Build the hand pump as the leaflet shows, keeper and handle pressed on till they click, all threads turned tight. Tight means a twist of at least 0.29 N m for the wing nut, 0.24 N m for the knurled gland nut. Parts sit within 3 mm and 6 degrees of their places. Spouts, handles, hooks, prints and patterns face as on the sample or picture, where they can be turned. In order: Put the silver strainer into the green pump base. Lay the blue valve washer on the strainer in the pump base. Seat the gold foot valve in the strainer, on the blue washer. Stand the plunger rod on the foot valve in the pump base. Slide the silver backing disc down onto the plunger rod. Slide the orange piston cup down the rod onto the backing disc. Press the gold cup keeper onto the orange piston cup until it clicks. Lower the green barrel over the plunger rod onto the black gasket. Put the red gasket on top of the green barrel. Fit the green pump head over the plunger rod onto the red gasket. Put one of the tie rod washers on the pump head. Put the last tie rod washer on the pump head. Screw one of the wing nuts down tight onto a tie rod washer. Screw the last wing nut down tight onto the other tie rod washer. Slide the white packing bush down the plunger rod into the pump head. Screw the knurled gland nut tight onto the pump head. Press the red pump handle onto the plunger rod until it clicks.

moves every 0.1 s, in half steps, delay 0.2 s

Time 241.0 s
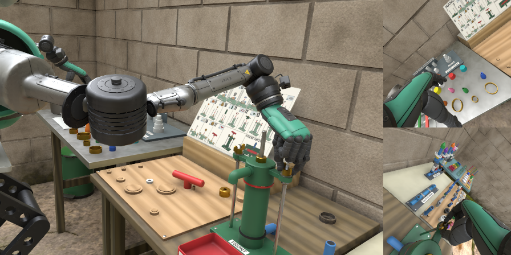C516 R556564415500600500566500425006t514532624i516560624m506544564r490541557l478541551e471529382 L390563575500600500419500441096t515512623i521394624m504394625r488393622l472396602e299558547

R498500499504532493500t503506499i500499500m500500501r500501500l500500501
R498500499504532493500m500500502r500500501
R498498499503532495500t505509498i500496499
R498500499502532497500t503507498i500497499r500500501
R498500499501534498500t503506499m500499501r500500501l501499501
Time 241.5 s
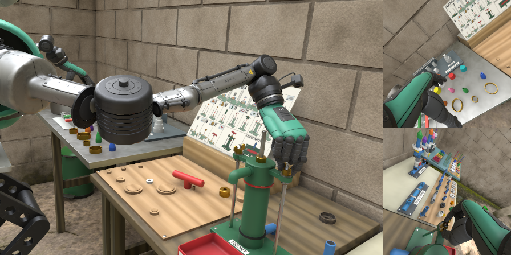C516 R556564415506600504541501409006t512532624i516561625m506545564r490542556l478542552e473530387 L390563575500600500419500441096t515512623i521394624m504394625r488393622l472396602e299558547

R498498499500534500500t504504500i500499500m500499502r500500502l501499502
R498498499500532500500i499499500m500499503r500499502l501499502
R498500499501532498500m500500503r500499503l501499502
R497500501499534497500i499499500m500500503l500499502e506484534
R497500501499534495500t505504499r500500502
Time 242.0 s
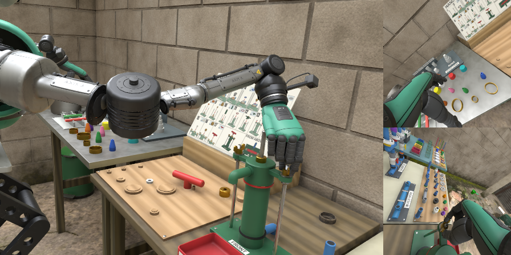C516 R556564415509600503512502401006t510531624i517561625m506544566r490542559l479541554e475530396 L390563575500600500419500441096t515512623i521394624m504394625r488393622l472396602e299558547

R496500500500532493500m500500502r500500502l500500502e505478519
R496500500501526494500t506501500i499500500m500500502
R496500500499518497500m500500502r500500502
R496500502499512497500l501500501e503488511
R496500502499512497500m500500501
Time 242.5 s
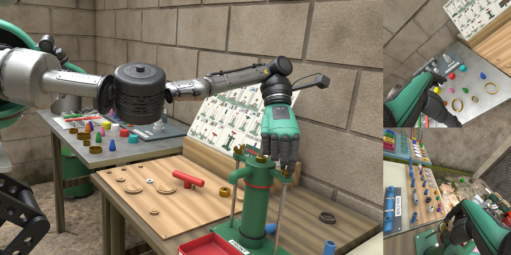C516 R556564414514599499484502401006t508531624i517561625m506544570r490541562l478540557e477525403 L390563575500600500419499441096t515512623i521394624m504394625r488393622l472396602e299558547

R496500500499512497500m500500501
R496500502501512498500r500499501l500500501
R496500502500512500500
R496500502500510500500e503488518
R496500502500512500500
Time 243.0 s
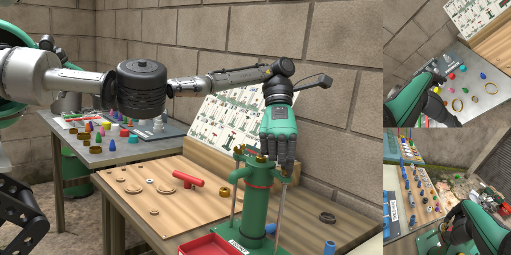C516 R556564414517599497473501404006t508530624i517560625m506544572r490541564l479540558e477524406 L390563575500600500419500441096t515512623i521394624m504394625r488393622l472396602e299558547

R496500502502512501500
R496500502502512501500m500500501
R496500502500512500500
R496500502500508500500
hold
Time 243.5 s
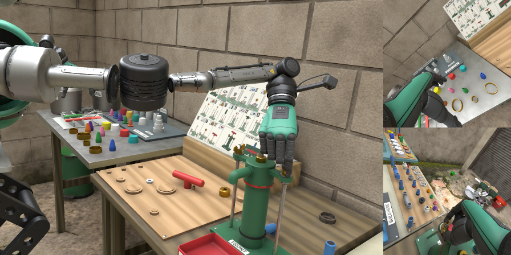C516 R556564414516599496464502407006t507530624i517560625m506544572r490540565l479540558e477521412 L390563575500600500419499441096t515512623i521394624m504394625r488393622l472396602e299558547

hold
R500500500500488500500t508501500i499502500
R501500498500474500500t508499500i498504500r500500501
R502500497500468500500t508497500i498505500m500500501l500499501
R502500497500470500500t507496501i499506501r500500501
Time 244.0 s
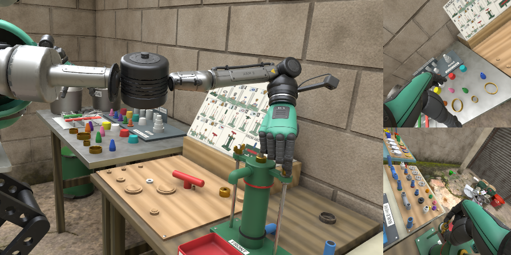C516 R556564414516599495465501406006t507531624i517561625m506544573r490540565l479540558e477521412 L390563575500600500419499441096t515512623i521394624m504394625r488393622l472396602e299558547

R503500499500482500500t507496501i499506501r500500501
Rt507497501
Rt508497501i500501500
hold
R503498499t509497500
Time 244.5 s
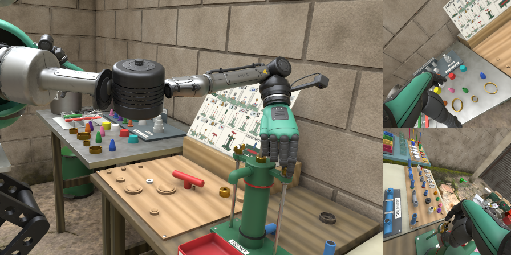C516 R556564414516599498484501401013t511527624i515568626m507544574r490540566l478539559e477523402 L389563575500600500419500441096t515512623i521394624m504394625r488393622l472396602e299558547

R503484499500496500500
R503468499498492499500t509498500
R501458498496482500500
R498454496493472500500t506501500i499502500
R493456496491468499500t497501500
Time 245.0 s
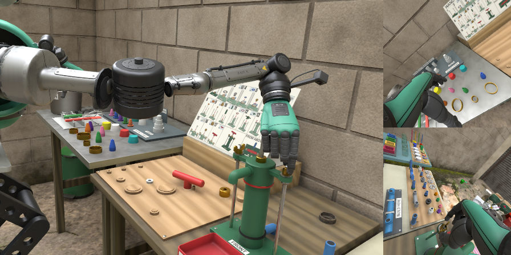C516 R556561414516599498487500401018t516522625i515568626m507544574r490540566l478539559e477522400 L390563575500600500419500441096t515512623i521394624m504394625r488393622l472396602e299558547

R490460494489466498500t495501500i500502500
R490464494489464498500t495501500e484484447
R491466492491462499500e485486450
R491468492491462499500e485494454
R489470491491464499500e482494455
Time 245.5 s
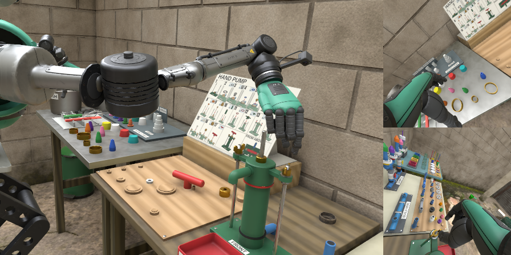C516 R554549413518598494517491402017t516524624i515570626m507544574r490540566l478539559e474519389 L390563575500600500419499441096t515512623i521394624m504394625r488393622l472396602e299558547

R488472493491464499500
R488474493489464498500
R491474492489464498500
R491474492490464501500
R491474492490464501500
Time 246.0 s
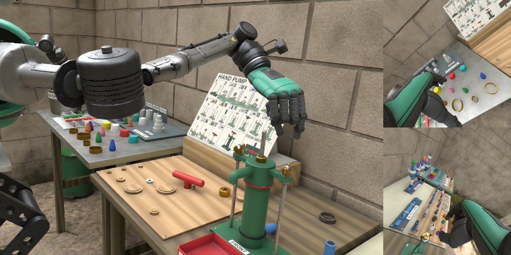C516 R551541411521597492550482415017t515524624i515570626m507544574r490540566l478539559e469517377 L390563575500600500419500441096t515512623i521394624m504394625r488393622l472396602e299558547

R491476492491464499500
R491476492491464499500
R490476494491464499500
R490476494491462499500
R491476492489462498500
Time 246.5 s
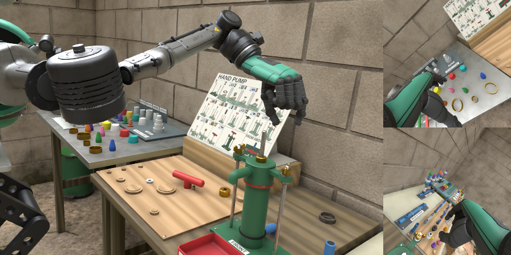C516 R549534408524597490575475439017t515524624i515570626m507544574r490540566l478539559e463517367 L390563575500600500419500441096t515512623i521394624m504394625r488393622l472396602e299558547

R491478492489464498500
R491478492491464499500
R491478492491464499500
R491478492491464499500
R492484493491464499500
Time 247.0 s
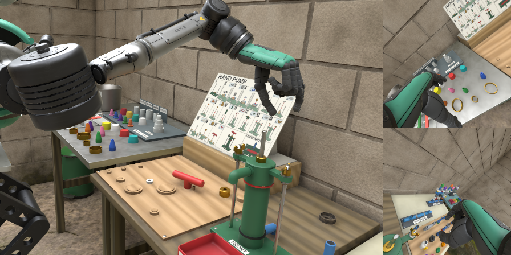C516 R547528407528595490591470471017t515524624i515570626m507544574r490540566l478539559e456517358 L390563575500600500419500441096t515512623i521394624m504394625r488393622l472396602e299558547

R493490496491464499500
R497496498491464499500
R499498497491464499500
R498500496491462499500
R497502498491462499500e485506487
